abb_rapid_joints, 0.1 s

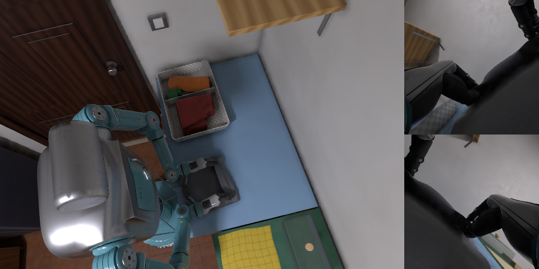R joints 23 27 -83 85 -75 -74 119, 444 -118 834, 81 1 -59, 59 0 81, 0, tips 15 38 124, 21 53 126, 2 49 126. L joints 35 17 -103 80 -61 -88 120, 442 59 833, 80 0 -59, -59 -1 -80, 3, tips 15 -34 124, 22 -52 126, 5 -52 127. Torso joints 382. Base. Camera 363 -256 2044, 5 37 -93, 95 -32 -7
T_ROB_R: MoveAbsJ [23.1,27.3,-83.5,85.0,-75.1,-73.9,119.3], vmax, fine, tool0;
T_ROB_R: g_MoveTo 0.0;
T_ROB_R: Set_thumb [14.9,37.7,124.3];
T_ROB_R: Set_index [20.8,52.6,126.3];
T_ROB_R: Set_middle [1.7,48.8,126.0];
T_ROB_L: MoveAbsJ [35.5,16.8,-102.5,79.5,-60.5,-87.7,120.0], vmax, fine, tool0;
T_ROB_L: g_MoveTo 3.3;
T_ROB_L: Set_thumb [15.2,-33.6,124.4];
T_ROB_L: Set_index [21.6,-52.1,126.2];
T_ROB_L: Set_middle [4.6,-51.8,126.8];
Set_torso [382.5];
Set_base [0.0,0.0,0.0];

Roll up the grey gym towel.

T_ROB_R: MoveAbsJ [22.2,27.3,-83.7,85.1,-75.8,-74.5,119.6], vmax, fine, tool0;
T_ROB_R: Set_thumb [17.8,64.6,112.6];
T_ROB_R: Set_index [18.8,31.8,117.0];
T_ROB_R: Set_middle [4.7,38.3,119.9];
T_ROB_L: MoveAbsJ [34.6,16.7,-102.8,79.2,-61.2,-88.3,120.2], vmax, fine, tool0;
T_ROB_L: g_MoveTo 0.2;
T_ROB_L: Set_thumb [17.6,-62.1,112.9];
T_ROB_L: Set_index [18.6,-29.5,115.6];
T_ROB_L: Set_middle [4.5,-40.9,120.6];
Set_base [-0.3,0.0,0.0];
